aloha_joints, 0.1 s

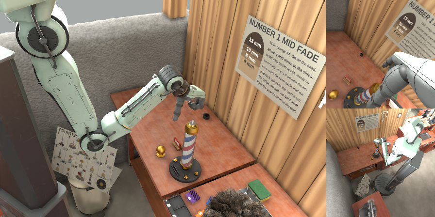R joints 41 5 127 13 -94 -15, 480 -258 1120, 4 -1 -100, 94 -34 4, 82, tips 20 -13 148, 20 125 148, 8 53 89, -13 48 80. Torso joints 832. Base. Camera -323 -575 1836, 68 37 -64, 51 -86 5
[0.711, 0.093, 2.209, 0.229, -1.647, -0.264, 0.72, 0.020, -0.013, 0.148, 0.020, 0.125, 0.148, 0.008, 0.053, 0.089, -0.013, 0.048, 0.080, 0.832, 0.000, 0.000, 0.000]

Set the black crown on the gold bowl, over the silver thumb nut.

[0.706, 0.096, 2.205, 0.223, -1.645, -0.257, 0.69, 0.020, -0.010, 0.148, 0.020, 0.123, 0.149, 0.008, 0.052, 0.089, -0.013, 0.048, 0.080, 0.832, 0.000, 0.000, 0.000]
